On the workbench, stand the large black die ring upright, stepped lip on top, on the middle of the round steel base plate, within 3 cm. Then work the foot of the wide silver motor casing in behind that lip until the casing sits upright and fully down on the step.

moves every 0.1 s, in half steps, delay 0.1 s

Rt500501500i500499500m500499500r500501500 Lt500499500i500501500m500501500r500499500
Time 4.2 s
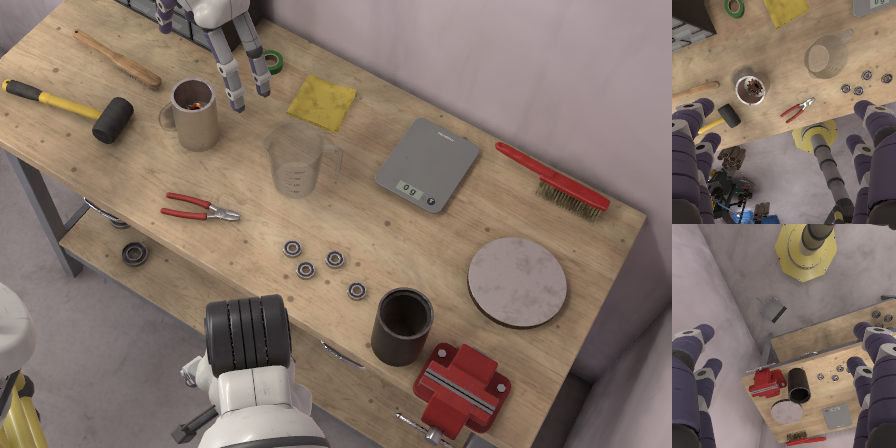C560 R487800341500600500436500577202t529383735i529616735m471616735r471384735e500736225 L457812522500600500564500423202t529617735i529383735m471383735r471617735e344753497

R501502501500498500500t500512500i500488500m500488500r500512500 L497502500t500488500i500512500m500512500r500488500
R502504506500494497500 L496506501500500497500
R506516516502482493500t500510499i500489499m500489499r500511499 L486516502505502490500t500490500i500511500m500511500r500489500
R511530528502468485500t500506499i500490499m500490499r500510499 L471530504508504482500t500494500i500511500m500511500r500489500
R515546538503454479500t500505500i500489500m500489500r500511500 L457544506513506475500t500495500i500511500m500511500r500489500
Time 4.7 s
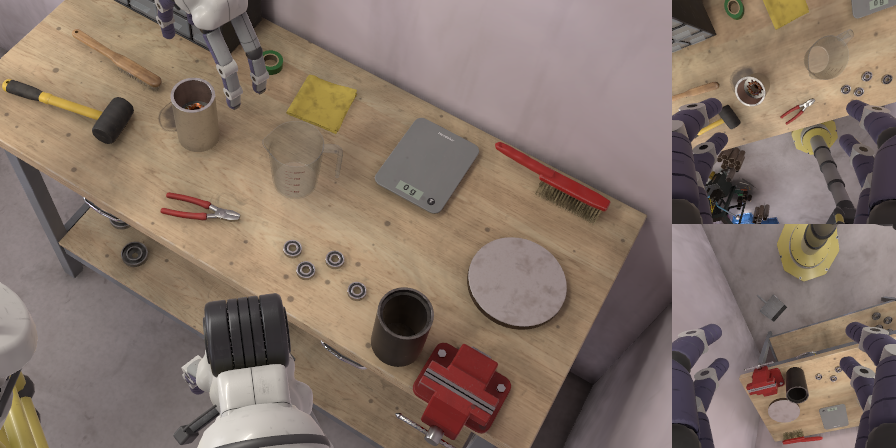C560 R487802342502600501432501573182t529396735i529604735m471604735r471396735e500737226 L456814522502600501564499423183t529605735i529396735m471396735r471604735e341753498

R518554548502444472500t500506500i500488500m500488500r500512500 L449554508513508470500t500494500i500511500m500511500r500489500
R520556552500442470500t500508500i500488500m500488500r500512500 L449556508512510468500t500493500i500511500m500511500r500489500
R520556549498444470500t500508500i500488500m500488500r500512500 L449554505512508468500t500492500i500511500m500511500r500489500
R518550548496448471500t500508500i500488500m500488500r500512500 L453552504512508471500t500492500i500511500m500511500r500489500
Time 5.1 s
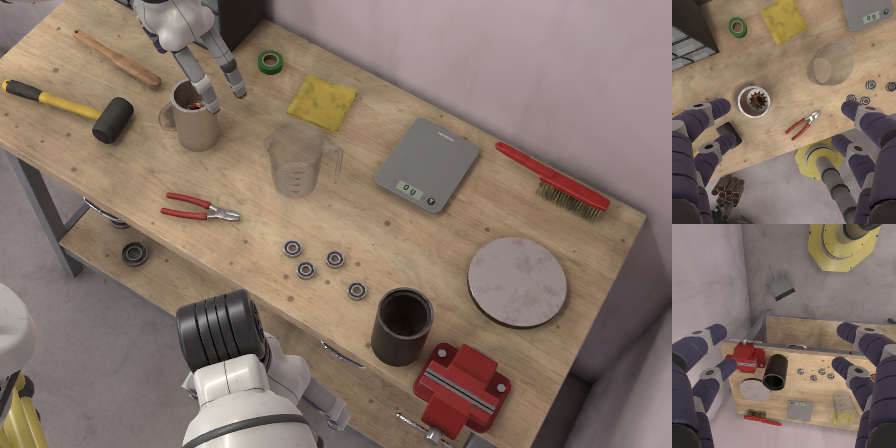C560 R492812351518598505411514543160t529404734i529589734m471589734r471411734e504740233 L448824524521597511559496420161t529596735i529410735m471410735r471590735e315766505

R519548542495452473500t500508500i500488500m500488500r500512500e504502534 L457548503511508474500t500492500i500511500m500511500r500489500
R518544538493456474500t500509500i500495500m500495500r500505500 L461546505510506478500t500491500i500511500m500511500r500489500
R515540535493460474500t500510500i500496500m500496500r500504500 L464544505508504479500t500491500i500504500m500504500r500496500
R515540532492462475500t500510500 L469540504508506482500t500491500i500504500m500504500r500496500
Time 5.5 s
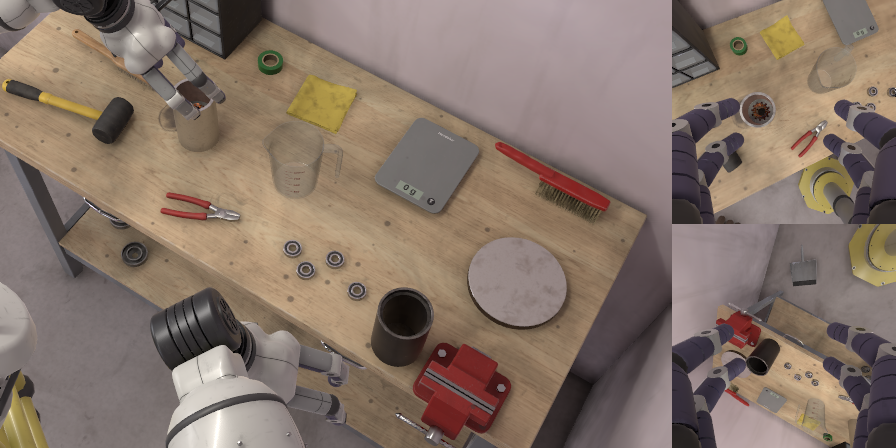C560 R497821361533594509406533509135t529415734i529576734m471576734r471424734e506741241 L440833525540590519554493416137t529586735i529423735m471423735r471577735e293791511

R514536531491468478500t500501500i500494500m500494500r500506500 L470536502509506484500t500491500
R514534531491470481500t500508500i500482499m500482499r500519499 L471536504508504485500t500499500i500506500m500506500r500494500
R512532529491470481500t500502500i500496500m500496500r500504500 L473536503508504485500t500491500i500520499m500520499r500480499
R514534528490470480500t500503500i500505500m500505500r500495500 L474536504509504486500t500500499i500502500m500502500r500498500
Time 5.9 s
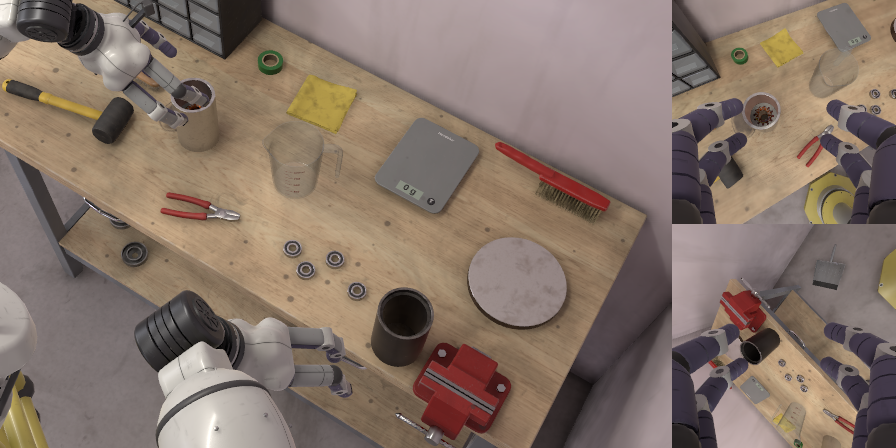C560 R500829367545588513413546483120t529423734i529569734m471569734r471432734e507742248 L434841526553582523550492414123t529576735i529428735m471428735r471572735e284823515

R512536529489470478500 L474536504509502486500t500497500i500495500m500495500r500505500e488648487
R514536531487470477500 L471538504511502485500t500501500i500489500m500489500r500511500e485638474
R512536529487470477500 L470538505511502485500e481632463
R514538531484470476500 L467540505512502484500e475634450
